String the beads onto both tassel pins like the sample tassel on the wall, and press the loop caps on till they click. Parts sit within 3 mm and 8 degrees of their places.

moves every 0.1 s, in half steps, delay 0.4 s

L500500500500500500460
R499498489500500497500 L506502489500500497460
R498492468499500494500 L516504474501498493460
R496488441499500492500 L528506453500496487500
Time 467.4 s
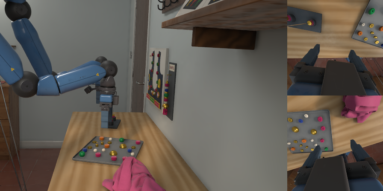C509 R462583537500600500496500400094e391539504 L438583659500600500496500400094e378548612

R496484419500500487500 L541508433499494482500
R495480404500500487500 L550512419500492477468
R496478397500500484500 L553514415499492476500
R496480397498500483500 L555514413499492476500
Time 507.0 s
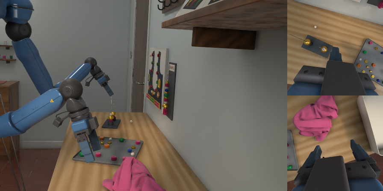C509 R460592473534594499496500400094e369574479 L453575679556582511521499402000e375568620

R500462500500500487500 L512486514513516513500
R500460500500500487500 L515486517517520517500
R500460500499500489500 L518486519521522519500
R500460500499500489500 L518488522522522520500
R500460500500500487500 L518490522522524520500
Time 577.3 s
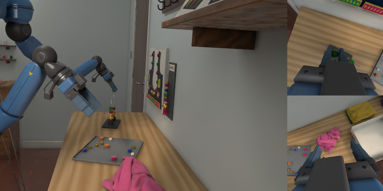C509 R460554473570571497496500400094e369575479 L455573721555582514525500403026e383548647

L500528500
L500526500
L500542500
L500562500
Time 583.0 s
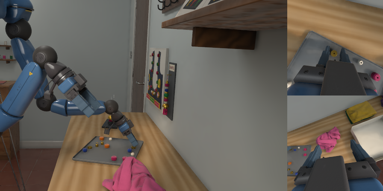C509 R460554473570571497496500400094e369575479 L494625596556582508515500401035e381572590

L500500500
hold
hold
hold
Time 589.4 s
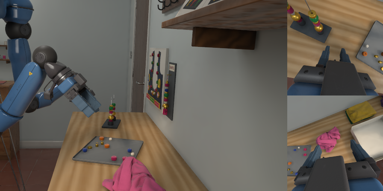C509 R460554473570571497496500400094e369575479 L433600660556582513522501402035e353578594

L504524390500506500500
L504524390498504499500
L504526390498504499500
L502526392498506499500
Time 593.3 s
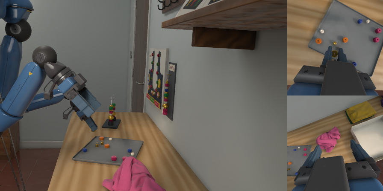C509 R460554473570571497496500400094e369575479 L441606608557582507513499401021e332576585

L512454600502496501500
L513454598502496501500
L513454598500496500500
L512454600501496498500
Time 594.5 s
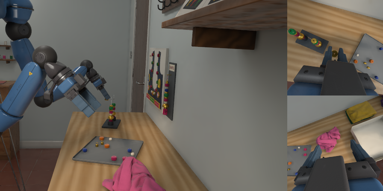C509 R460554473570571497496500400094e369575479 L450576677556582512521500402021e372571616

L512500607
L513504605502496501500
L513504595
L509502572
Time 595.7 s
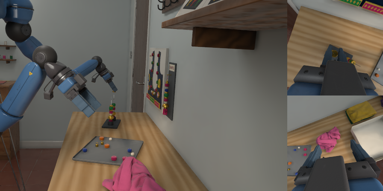C509 R460554473570571497496500400094e369575479 L455574720555582514525500403021e383549647

L498522499
L500522500
L500532500
L500546500
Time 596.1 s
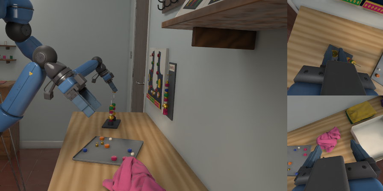C509 R460554473570571497496500400094e369575479 L455576720555582514524500403021e383549646

L498554499
L498554499
L499540502
L499524502500500500514
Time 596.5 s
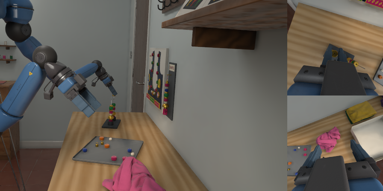C509 R460554473570571497496500400094e369575479 L455584720555582514524500403021e382551645

L500512500
hold
hold
hold
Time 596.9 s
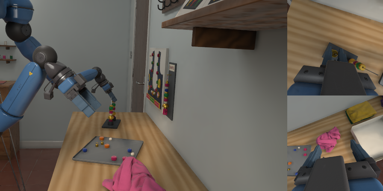C509 R460554473570571497496500400094e369575479 L455593721555582514524500403021e382552644

hold
L478498495
L456498488
L433500475
L420502459
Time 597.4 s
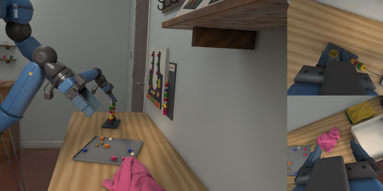C509 R460554473570571497496500400094e369575479 L455593720555582514524500403035e382552644

L434508432
L457510409
L479514396
L492516391500500500500
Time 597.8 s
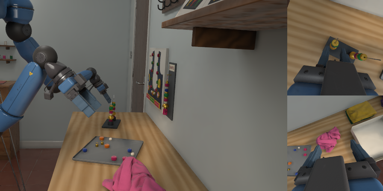C509 R460554473570571497496500400094e369575479 L440594713555582514525500403035e373560637

L502516389
L508516391
L518516394498502499500
L527518396498504499500
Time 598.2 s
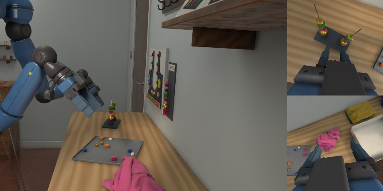C509 R460554473570571497496500400094e369575479 L436596694555582515525501403035e365571619

L539518400500504500500
L548518402500506500500
L551516405
L551518405498504499500
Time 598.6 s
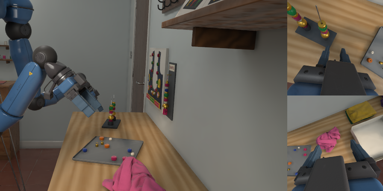C509 R460554473570571497496500400094e369575479 L439600670556582514524500403035e359576602

L551516405498506499500
L549516404500506500500
L551518405500504500500
L551518405498504499500
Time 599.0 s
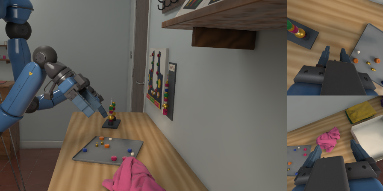C509 R460554473570571497496500400094e369575479 L450604649556582512521500402035e356577595

L551516405498506499500
L551516405500506500500
L551516405499506502500
L551516405
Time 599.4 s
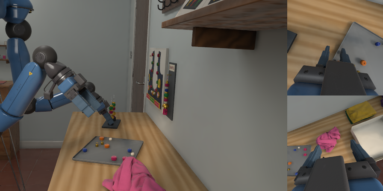C509 R460554473570571497496500400094e369575479 L463608625556582510517500401035e356578592

L551516405498504499500
L550518406498506499500
L547516410500506500500
L545514415500504500500
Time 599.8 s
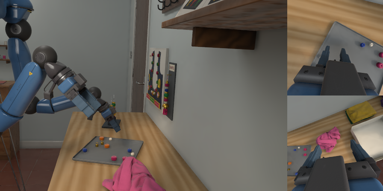C509 R460554473570571497496500400094e369575479 L473612607556582508514500401035e362577591

L534510435498504499500
L521506458
L509504479500502500500
hold
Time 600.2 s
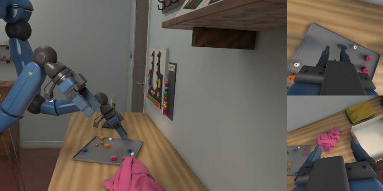C509 R460554473570571497496500400094e369575479 L483615587556582507511501401035e371575588

hold
hold
hold
L510510500
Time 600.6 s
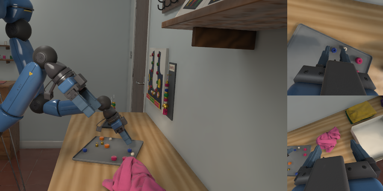C509 R460554473570571497496500400094e369575479 L486617581557582506509500400035e374574586

L519524502
L516536503
L507540501
L503532500
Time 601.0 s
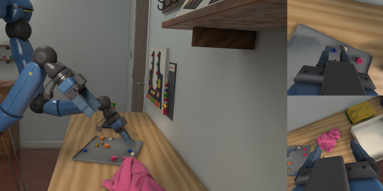C509 R460554473570571497496500400094e369575479 L488618581557582505509500400035e374574586

L500520500500500500465
L497510500
L498504499
L500502500
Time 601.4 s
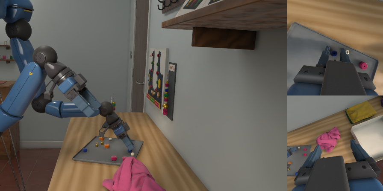C509 R460554473570571497496500400094e369575479 L490626581557582505509500400035e377573586

hold
hold
hold
hold
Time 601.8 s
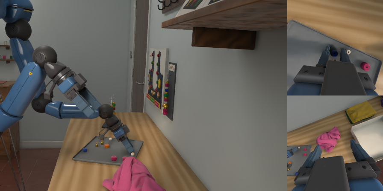C509 R460554473570571497496500400094e369575479 L490627581557582506509500400035e377573586

hold
hold
L498480499
L497458503
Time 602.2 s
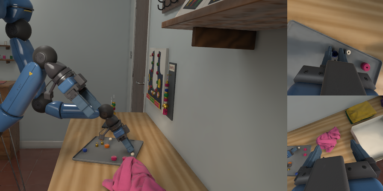C509 R460554473570571497496500400094e369575479 L490627581557582505509500400021e377573586

L494440521
L487432541500498500500
L479440565500496500500
L472454586500496500500
L470460594500496500500
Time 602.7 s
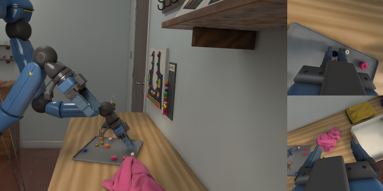C509 R460554473570571497496500400094e369575479 L489621582557582506509500400021e376574587

L470460594500496500500
L472460593500494500500
L472460593
L472460593502496501500
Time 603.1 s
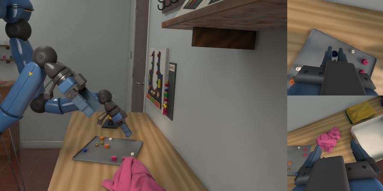C509 R460554473570571497496500400094e369575479 L484609597557582506511500401021e372575591

L470460594502494501500
L470460594500494500500
L470460594500496500500
L472460593500496500500
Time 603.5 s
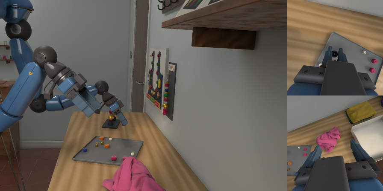C509 R460554473570571497496500400094e369575479 L477599621557582508515500401021e370575595

L472458593500496500500
L470460591502496501500
L469460593502494501500
L470460594500494500500
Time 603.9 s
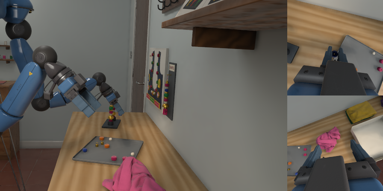C509 R460554473570571497496500400094e369575479 L471591639556582510518500402021e372574602

L470460594500496500500
L470462594500496500500
L470468594500496500500
L470476591
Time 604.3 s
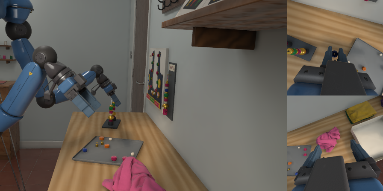C509 R460554473570571497496500400094e369575479 L464582659556582512521500402021e376571611

L472486586502498501500
L477496566
L486500543
L494500521
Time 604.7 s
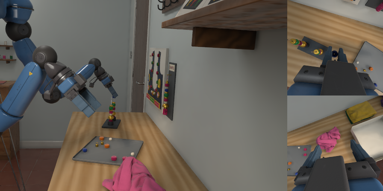C509 R460554473570571497496500400094e369575479 L458574680556582513524499403021e379566623

hold
hold
hold
hold
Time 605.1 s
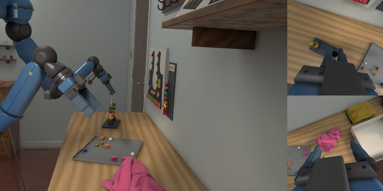C509 R460554473570571497496500400094e369575479 L454574693555582514524500403021e379563629

L497510500
L497520500
L500520500
L500520500
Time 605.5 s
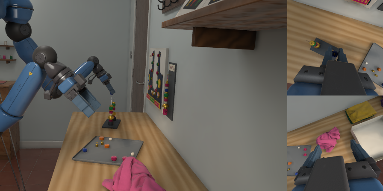C509 R460554473570571497496500400094e369575479 L454574693555582514524500403021e379563629

L500530500
L500540500
L498546499
L498546499
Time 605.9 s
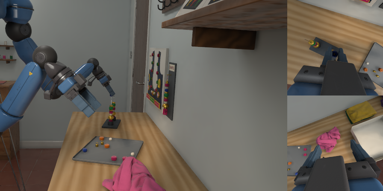C509 R460554473570571497496500400094e369575479 L454577693555582514524500403021e378564627

L500534500
L500524500500498500514
hold
L500502500
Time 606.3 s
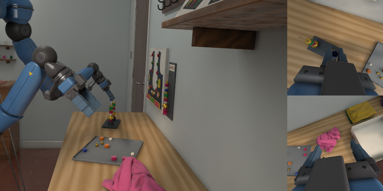C509 R460554473570571497496500400094e369575479 L454587693555582514524500403021e376566625

hold
hold
hold
hold
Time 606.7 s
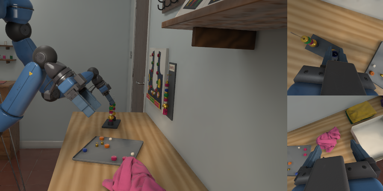C509 R460554473570571497496500400094e369575479 L454591693555582514525500403021e375567624

hold
L478500495
L454500486
L432500473501502498500
L420504456500506500497
L436512430500512500500
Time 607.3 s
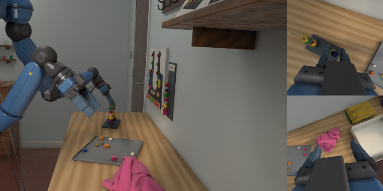C509 R460554473570571497496500400094e369575479 L452591693555582514525500403035e374567623

L462518407500518500500
L483524394500522500500
L494526390499524502500
L497526389497524500500
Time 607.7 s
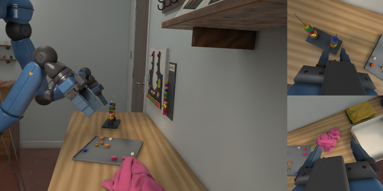C509 R460554473570571497496500400094e369575479 L437592683556582512521501402032e364573613

L497524389498524499500
L497524389500524500500
L495524391500522500500
L497524392498522499500
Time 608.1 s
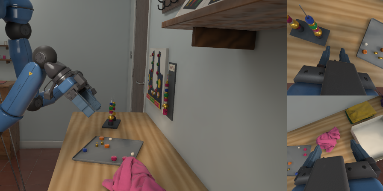C509 R460554473570571497496500400094e369575479 L435597662557582504506501400032e356577598

L498524391498524499500
L497524392500524500500
L495524391499524502500
L495524391497524500500
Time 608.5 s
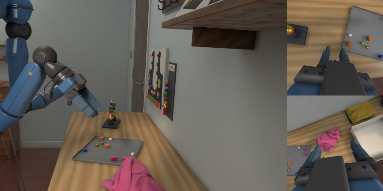C509 R460554473570571497496500400094e369575479 L434602638557582494489501401032e346578586

L495524391498524499500
L495524391500522500500
L497524392500522500500
L497522395498522499500
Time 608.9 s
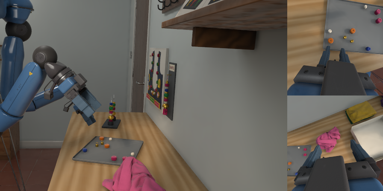C509 R460554473570571497496500400094e369575479 L433608611554582483469500405032e335576581

L497520402498522499500
L498516426498516499500
L499512450497510500500
L500506474499506502500
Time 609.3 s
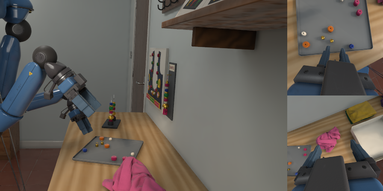C509 R460554473570571497496500400094e369575479 L432614587550582474454501411032e325575583

L502500491500502500500
hold
hold
L508512496
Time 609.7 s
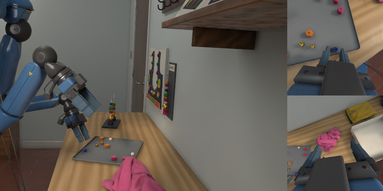C509 R460554473570571497496500400094e369575479 L432616576548582469446500416032e324575587

L515526491
L512536492
L507538495
L503532500
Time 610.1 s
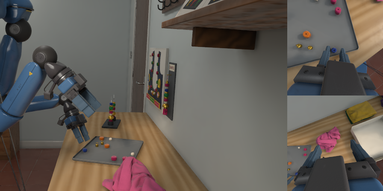C509 R460554473570571497496500400094e369575479 L432617575548582469446500416032e325575588

L500522500500500500468
L499512502
hold
L500500500
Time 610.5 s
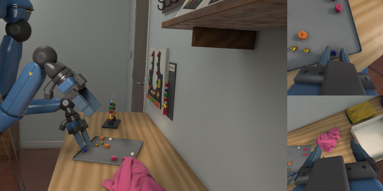C509 R460554473570571497496500400094e369575479 L434624574548582469446500416032e326575588

hold
hold
hold
hold
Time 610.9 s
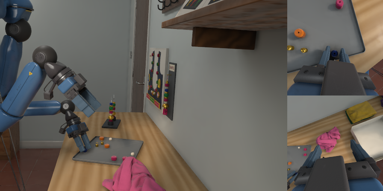C509 R460554473570571497496500400094e369575479 L434627574548582469446500416022e326575588

hold
L500478500
L500456503
L504440524500496500500
L507432549500490500500
L509440574500486500500
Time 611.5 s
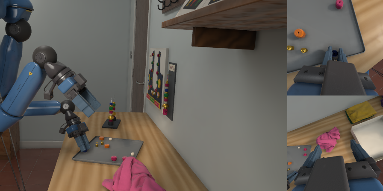C509 R460554473570571497496500400094e369575479 L434624574548582469446500416021e326575588

L514452594500484500500
L517458601500482500500
L517460603500480500500
L517460603500480500500
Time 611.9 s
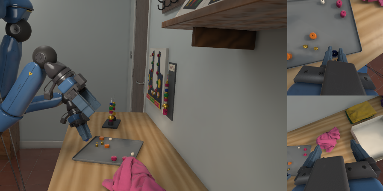C509 R460554473570571497496500400094e369575479 L436610586550582473453500412021e329576585

L515460602502482501500
L515460602502482501500
L515460602500480500500
L515460602500480500500
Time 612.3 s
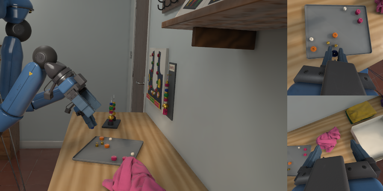C509 R460554473570571497496500400094e369575479 L439603606553582479464499407021e339577584

L515458602502482501500
L515458602503482500500
L515460602501480498500
L515460602500480500500
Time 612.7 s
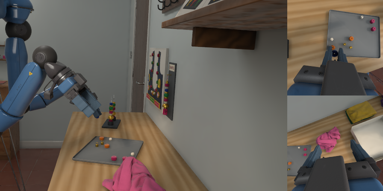C509 R460554473570571497496500400094e369575479 L442594628556582487477499403021e352578591

L514458601500480500500
L514458601502482501500
L515460602502482501500
L514464604500482500500
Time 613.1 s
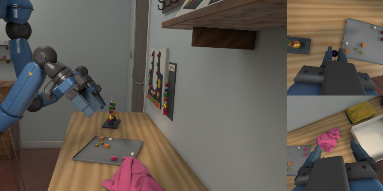C509 R460554473570571497496500400094e369575479 L445585651557582495492500400021e363576604

L514468604501482498500
L514476607501484498500
L514486607500484500500
L515496609502486501500
